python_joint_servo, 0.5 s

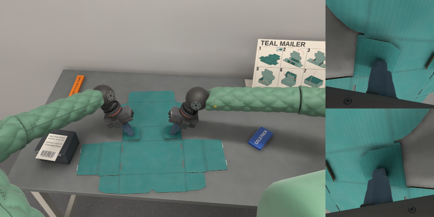R joints 71 33 -91 98 -101 57 -106, 769 15 21, 7 41 -91, -16 -89 -42, 0. L joints 82 42 -105 87 112 -63 24, 801 189 21, -21 -38 -90, -16 -90 42, 0. Torso joints 695. Base. Camera 69 196 933, 67 -13 -73, -21 -98 -1
right.servo_j([1.235, 0.579, -1.591, 1.711, -1.771, 0.988, -1.851])
right.gripper.move(0.000)
left.servo_j([1.431, 0.741, -1.832, 1.524, 1.953, -1.105, 0.415])
left.gripper.move(0.000)
torso.move(0.695)
base.move(0.000, 0.000, 0.000)

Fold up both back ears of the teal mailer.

right.servo_j([1.298, 0.600, -1.587, 1.760, -1.746, 1.080, -1.816])
left.servo_j([1.510, 0.764, -1.854, 1.570, 1.937, -1.158, 0.469])
torso.move(0.693)
